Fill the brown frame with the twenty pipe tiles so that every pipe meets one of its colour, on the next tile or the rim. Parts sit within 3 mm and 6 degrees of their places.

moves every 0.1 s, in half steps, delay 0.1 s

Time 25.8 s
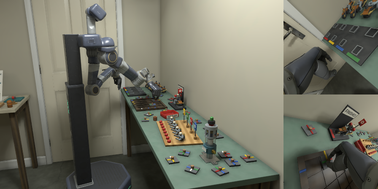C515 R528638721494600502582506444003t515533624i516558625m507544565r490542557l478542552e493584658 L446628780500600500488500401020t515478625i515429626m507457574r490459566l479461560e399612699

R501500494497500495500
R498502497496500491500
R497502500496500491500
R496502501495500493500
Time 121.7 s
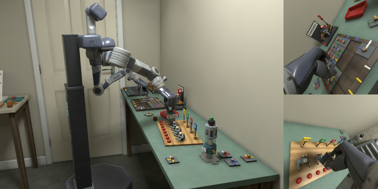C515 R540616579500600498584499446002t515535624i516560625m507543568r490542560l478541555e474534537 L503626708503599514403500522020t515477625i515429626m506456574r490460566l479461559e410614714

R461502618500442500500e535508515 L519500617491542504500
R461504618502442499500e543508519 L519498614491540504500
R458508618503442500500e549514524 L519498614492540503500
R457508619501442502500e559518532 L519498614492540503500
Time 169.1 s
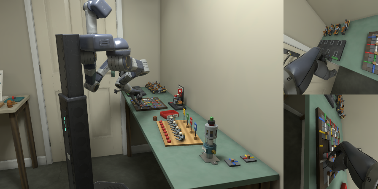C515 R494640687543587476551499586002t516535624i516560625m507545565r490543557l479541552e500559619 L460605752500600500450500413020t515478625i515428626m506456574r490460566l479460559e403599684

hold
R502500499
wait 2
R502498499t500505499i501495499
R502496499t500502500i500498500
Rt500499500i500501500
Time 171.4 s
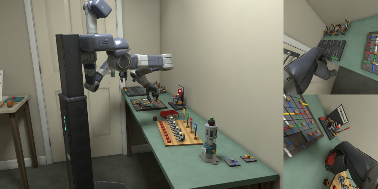C515 R522621645510596473590503544020t515523624i515571625m506543574r490540565l478539559e536547590 L460605752500600500450500413020t515478625i515428626m506456574r490460566l479460559e403599684

R572474390512542506500e542488380
R571476389513542505500e530486373
R571478389513542505500e516490371
R571478389514542502500e504488367
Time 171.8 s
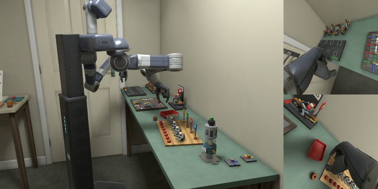C515 R537616621497598482599505514020t515523624i515571625m506543574r490540566l479539559e545544562 L460605752500600500450500413020t515478625i515428626m506456574r490460566l479460559e403599684

R571480389513542501500e492484371
R569484393513540501500e479488377
R566486397514538500500e468490383
R566490399513538498500e461494390
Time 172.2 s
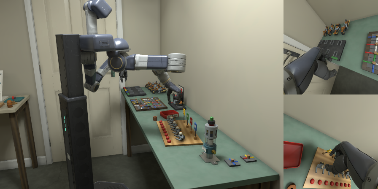C515 R553612598493600495598507483020t515523624i515571625m506543574r490540566l479539559e543541533 L460605751500600500450500413020t515478625i515428626m506456574r490460566l479460559e403599684

R566494399513538498500e456498406
R564500401512538496500e453504416 L499498498
R563504402512538496500e451506424
R561508403514536495500e452512439
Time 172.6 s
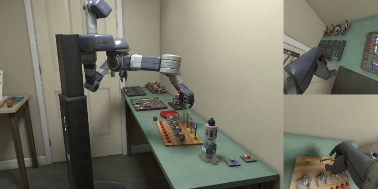C515 R567611576495600507589508456020t515523624i515571625m506543574r490540566l479539559e533541510 L460604751500600500450500413020t515478625i515428626m506456574r490460566l479460559e403599684

R559512404513536494500e455510446
R558516402511538492500e459516460
R560520401511538492500e464520467 Le503498500
R562524397510540490500e469522473
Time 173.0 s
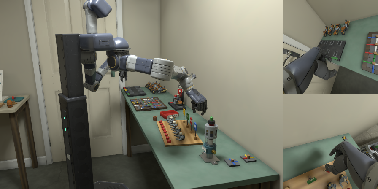C515 R582614555503598518574510433020t515523624i515571625m506543574r490540566l479539559e523544498 L460604751500600500450500413020t515478625i515428626m506456574r490460566l479460559e403598683

R561526393510540490500e475528481
R563524392511542487500e478528486
R560528391510542486500e485528493
R559530392507542485500e493528500
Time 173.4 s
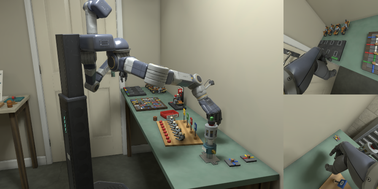C515 R596621531517596523550512414020t515523624i515571625m506543574r490540566l479539559e516549493 L460604751500600500450500413020t515478625i515428626m506456574r490460566l479460559e403599684

R557528396507542485500e500532507
R552526400507540485500e505528511
R548526402504538485500e512524516
R545526404502536486500
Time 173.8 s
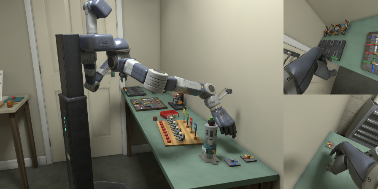C515 R609627507534592520522513403020t515523624i515571625m506543574r490540566l479539559e515555494 L460604751500600500450500413020t515478625i515428626m506456574r490460566l479460559e403599684

R540524411502536486500
R531520429502530489500
R524512451500520493500
R517506468498514494500
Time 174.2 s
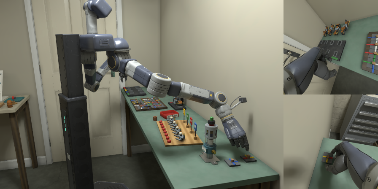C515 R618632489545588512500514401020t515523624i515571625m506543574r490540566l479539559e519561499 L460604751500600500450500413020t515478625i515428626m506456574r490460566l479460559e403599684

R509504481499510496500
R503502493
R499498498
hold
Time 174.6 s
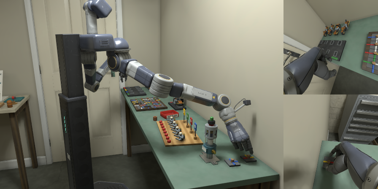C515 R620633485548587509494514401020t515523624i515571625m506543574r490540566l479539559e522563502 L460604751500600500450500413020t515478625i515428626m506456574r490460566l479460559e403599684

hold
hold
R498498501
R498498504
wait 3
R498514501t500505500i500496500e507500507
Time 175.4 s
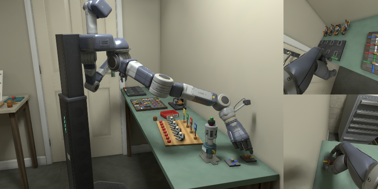C515 R620633485548587509494514401020t515523624i515571625m506543574r490540566l479539559e522563502 L460604751500600500450500413020t515478625i515428626m506456574r490460566l479460559e403599684

R498530501
R499532498t500505500i500496500
R497526500t500504500i500496500
R498516501t500504500i500496500
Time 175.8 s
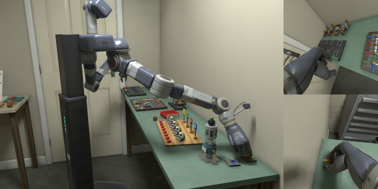C515 R620639485548587509494514401013t515527624i515568625m506543574r490540566l479539559e523564504 L460604751500600500450500413020t515478625i515428626m506456574r490460566l479460559e403599684

R497506500t500504500i500495500
R497500500t500504500i500495500
Rt500504500i500495500
Rt500504500i500495500
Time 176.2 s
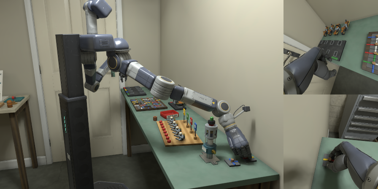C515 R620641485548587509494514401006t515532624i516563625m506543574r490540566l479539559e524566505 L460604751500600500450500413020t515478625i515428626m506456574r490460566l479460559e403599684

Rt500504500i501495500
R497490500t500502499i500497499
R497480500t500507497i501493497m500500497r500501498l500500498
R499466498r500500497
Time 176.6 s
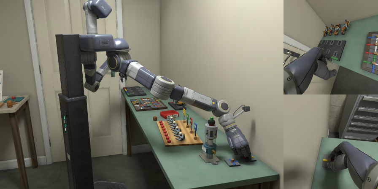C515 R620641485548587509494514401003t515534625i516560626m506543574r490540566l479539559e523566505 L460604751500600500450500413020t515478625i515428626m506456574r490460566l479460559e403599684

R497460500t501508498i501493498m500500497l501500497
R497474502m500500497r500500497
Rm500500497r500500497l501501498
Ri501492498m500500497l500500498
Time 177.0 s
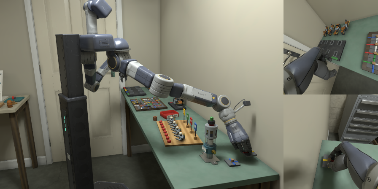C515 R620634485548587509494514401002t515535624i516559625m506544571r490540562l479540557e522563502 L460604751500600500450500413020t515478625i515428626m506456574r490460566l479460559e403599684

Rm500500497r500500497l500500498
R497498500
Rm500500497r500501498l500501498
R496496498
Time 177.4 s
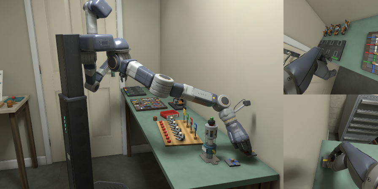C515 R620634485548587509494514401002t515535624i516559626m506544567r490540559l479540554e522563502 L460604751500600500450500413020t515478625i515428626m506456574r490460566l479460559e403599684

hold
Rm500501498r499501499l500501499
R497498500
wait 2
R494494509500498500500
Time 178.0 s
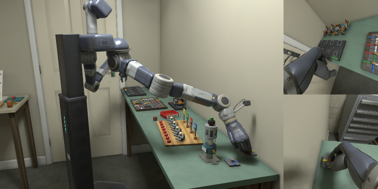C515 R620634485548587509494514401003t515535624i516559626m506545564r490541557l478542552e522563502 L460604751500600500450500413020t515478625i515428626m506456574r490460566l479460559e403599684

R489488520500496500500
R483480532499492498500e486484480
R476474546499488498500
R468466569500484500500
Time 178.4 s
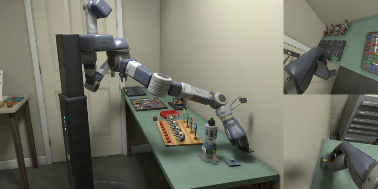C515 R617631490548587511499513401003t515535624i516559626m506545564r490541557l478542552e520561499 L460604751500600500450500413020t515478625i515428626m506456574r490460566l479460559e403599684

R462460588500480500500e481482477
R458462596498478501500e483478480
R455466596498478501500e487482485
R452466598501476502500e489486488
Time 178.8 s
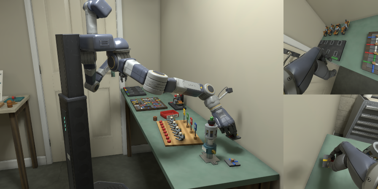C515 R609624510545588517514512402003t515535624i516559626m506545564r490541557l478542552e515557494 L460604751500600500450500413020t515478625i515428626m506456574r490460566l479460559e403599684

R446466604501474502500e494486492
R441468608500474500500e500488497
R440470609500474500500e507490503
R440470609500474500500e516488508
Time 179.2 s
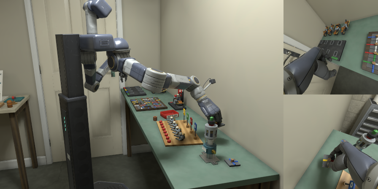C515 R597616534541588525532512406003t515535624i516559626m506545564r490541557l478542552e513554492 L460604751500600500450500413020t515478625i515428626m506456574r490460566l479460559e403599684

R439472607500474500500e522490514
R437474606500474500500e525496519
R440476602500474500500e531498527
R440482599500476500500e537504535
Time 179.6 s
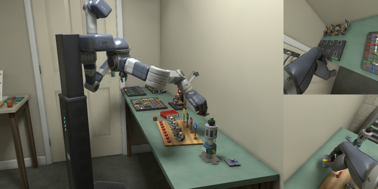C515 R584610558536588532550511414003t515535624i516559626m506545564r490541557l478542552e518552495 L460604751500600500450500413020t515478625i515428626m506456574r490460566l479460559e403599684

R441484596500476500500e539504538
R439488597500476500500e543508548
R437494598500476500500e547512560
R436498599501476502500e547514567
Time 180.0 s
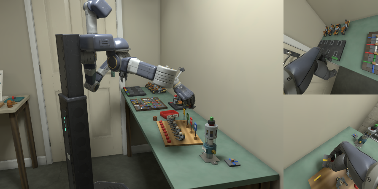C515 R570608580529588538565511425003t515535624i516559626m506545564r490541557l478542552e526553503 L460604751500600500450500413020t515478625i515428626m506456574r490460566l479460559e403599684

R437502598500476500500e546516575
R439506597502476499500e542518583
R438510596502478499500e536522589
R436514597500478500500e531524596
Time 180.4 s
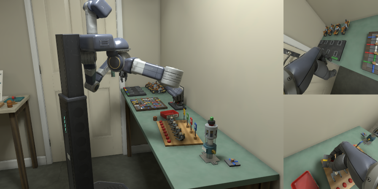C515 R556609602522588543578511438003t515535624i516559626m506545564r490541557l478542552e537556520 L460605751500600500450500413020t515478625i515428626m506456574r490460566l479460559e403599684

R436518599500476500500e524522603
R432520602500476500500e516520609
R431520603500478500500e506520613
R431520603502480499500e496520613
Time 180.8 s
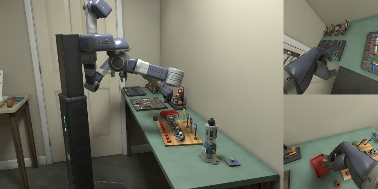C515 R542613625514588545587510452003t515535624i516559626m506545564r490541557l478542552e542561543 L460604751500600500450500413020t515478625i515428626m506456574r490460566l479460559e403599684

R430520601502480499500e489518609
R430520601500480500500e479516608
R430520601500482500500e469514605
R428520600502482499500e461510601
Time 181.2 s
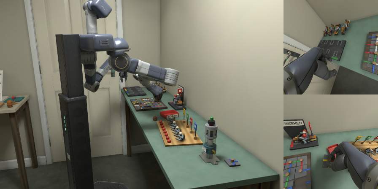C515 R526618649508588547593510466003t515535624i516559626m506545564r490541557l478542552e540565568 L460605752500600500450500413020t515478625i515428626m506456574r490460566l479460559e403599684

R428520600502482499500e453506600
R428524600502482499500e447506594
R428526600502482499500e439506587
R430530598500484500500e430508581
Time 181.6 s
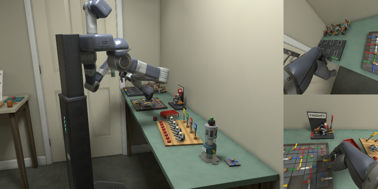C515 R510623672503588547597509478003t515535624i516559626m506545564r490541557l478542552e530567590 L460605752500600500450500413020t515478625i515428626m506456574r490460566l479460559e403599684

R431534596500484500500e424504576
R438538583502484499500e427504564
R451538569502486499500e433506550
R464532553503490500500
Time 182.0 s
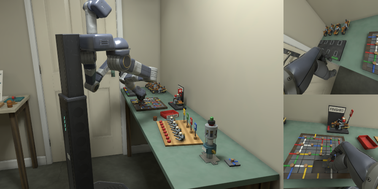C515 R496632692498588547599508490003t515535624i516559626m506545564r490541557l478542552e514568607 L459605752500600500450500413020t515478625i515428626m506456574r490460566l479460559e403599683

R475524535503494500500
R489512515
hold
hold
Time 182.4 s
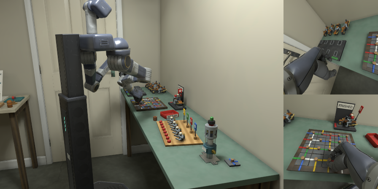C515 R491637699496588547599508494003t515535624i516559626m506545564r490541557l478542552e504570612 L460605752500600500450500413020t515478625i515428626m506456574r490460566l479460559e403599684

R500498497
R500500497502500499500
R500504497507500495500
R500510497511500492500
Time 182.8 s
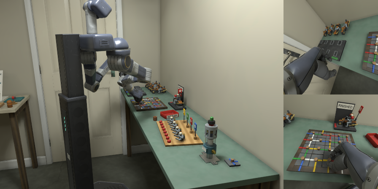C515 R491637699497588548600507494003t515535624i516559626m506545564r490541557l478542552e504570612 L460605752500600500450500413020t515478625i515428626m506456574r490460566l479460559e403599684

R500510497508500494500
R499506498
R498504494
R496502491
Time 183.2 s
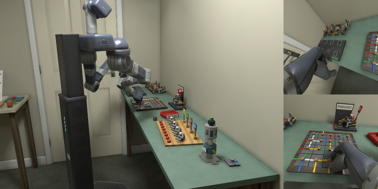C515 R491639700500585552600504494002t515535624i516559626m506545564r490541557l478542552e504572612 L460605752500600500450500413020t515478625i515428626m506456574r490460566l479460559e403599684

R498500494497500502500
R499500498492500506500
R500502500492500506500
R501502502495500503500
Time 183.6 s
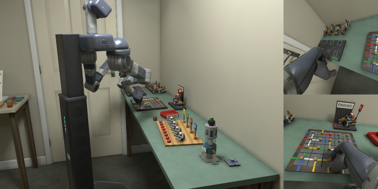C515 R491639699498587549600506494002t516535624i516559626m506545564r490541557l478542552e504572612 L460605752500600500450500413020t515478625i515428626m506456574r490460566l479460559e403599684

hold
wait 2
R502498499t501503499i501496498
Rt500501500i500501500
R499496498t500499500i500502500
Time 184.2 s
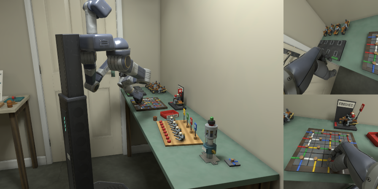C515 R491639700497588548600507494003t515534624i516559626m506545564r490541557l478542552e503571612 L460605752500600500450500413020t515478625i515428626m506456574r490460566l479460559e403599684

Rt500498500i499503500
R500496497t500496500i499503500
R500492497t500492500i499508500m500500502r500500502l500500502
R500482497t500491500i500509500m500498504r501498503l500498504
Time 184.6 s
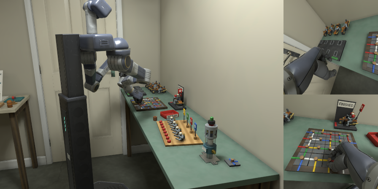C515 R491639700497588548600507493007t515532624i515562626m506545564r490541557l478542552e503571612 L460605752500600500450500413020t515478625i515428626m506456574r490460566l479460559e403599684

R501476494t500493500m500499503r500499506l500499503
R509476481497500500500m500498505l501498503e523486494
R521478463496502501500m500500506r500500504l501499503e537484486
R533476442492504503500m500500506l501499503
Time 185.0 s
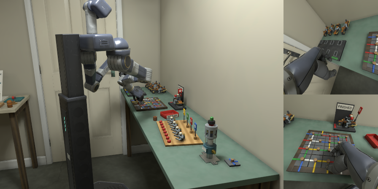C515 R492635698497588547600507493019t515524624i515571626m506543568r490540563l478540556e506569612 L460605752500600500450500413020t515478625i515428626m506456574r490460566l479460559e403599684

R542472424490506503500m500500502r500500502
R552468407488508501500m500501502l500500502e568494444
R561468393487508502500r500500501l500500501e575490432
R565470388485508503500e572490422
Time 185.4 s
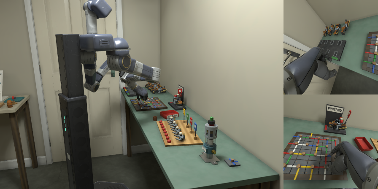C515 R501629682497591541599508489019t515523624i515571626m506543573r490540565l479539559e520568602 L460605752500600500450500413020t515478625i515428626m506456574r490460566l479460559e403599684

R564474386485508503500e564490418
R564476386485510503500e556488414
R564478386483510504500e550486408
R564478386483508504500e544482403
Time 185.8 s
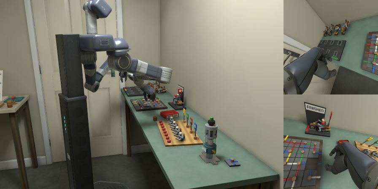C515 R516623657497595531598509481020t515523624i515571626m506544574r490540566l478539560e534565583 L460605752500600500450500413020t515478625i515428626m506456574r490460566l479460559e403599684

R566480385485508503500e536480399
R567480387485510503500e530478393
R565478388485510506500e520474393
R562480387485508506500e512470389
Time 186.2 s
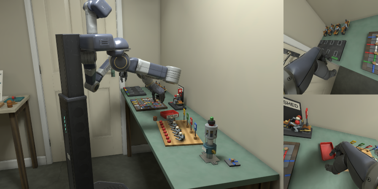C515 R530619632496598521596509474020t515523624i515571626m506544574r490540566l478539560e542561560 L460605752500600500450500413020t515478625i515428626m506456574r490460566l479460559e403599683

R565480388486508505500e500470390
R565482388486508505500e491466391
R564482389486508505500e482466398
R562484390486508505500e475464405
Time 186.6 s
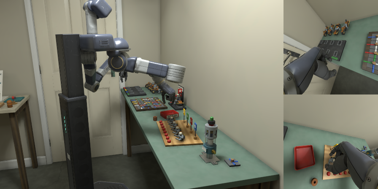C515 R544615607493599511594511467020t515523624i515571626m506544574r490540566l478539560e543554535 L460605751500600500450500413020t515478625i515428626m506456574r490460566l479460559e403599684

R561484393487508506500e468466410
R560488394487510506500e466468424
R558490398487508506500e465474437
R558496398487508506500e465476444
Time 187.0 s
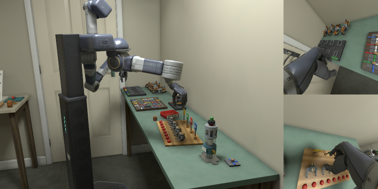C515 R558612582488599502591512460020t515523624i515571626m506544574r490540566l478539560e535547514 L460604751500600500450500413020t515478625i515428626m506456574r490460566l479460559e403599684

R559498397487508506500e467480453
R560502394487508506500e468480459
R559506392487508506500e472486468
R557510394487508506500e478492476
